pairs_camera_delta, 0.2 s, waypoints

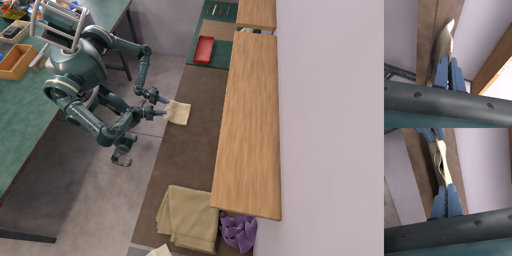R -178 -97 1366, 98 -2 22, 18 -50 -85, 3. L -166 -173 1413, 92 39 -3, 19 -50 -84, 4. Base. Camera 1929, 0 -53 -85

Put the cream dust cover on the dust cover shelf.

R: position x=+18 y=-17 z=-34 rotation rx=+1.0 ry=-5.8 rz=+3.0 grip=+1 | L: position x=+18 y=-17 z=-34 rotation rx=+1.0 ry=-5.7 rz=+3.0 grip=+1 | base forward=+0 left=+0 turn_left=+0.0
